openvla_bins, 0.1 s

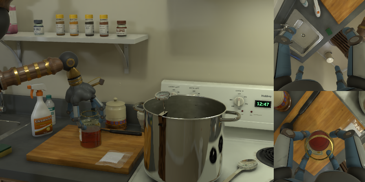R -210 129 1514, 26 90 36, -29 43 -86, 90, tips 0 -56 179, 57 4 178, -2 54 178, -55 -1 179. L -675 -275 1504, 1 97 25, 96 7 -29, 195, tips 0 110 179, 110 0 179, 0 -110 179, -110 0 179. Camera 651, -1 -97 -25

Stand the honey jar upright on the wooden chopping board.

128 128 128 128 128 128 101 128 118 130 139 130 131 127 139 131 116 128 131 128 128 128 128 128 128 255 128 128 128 128 128 128 128 128 128 128 128 128
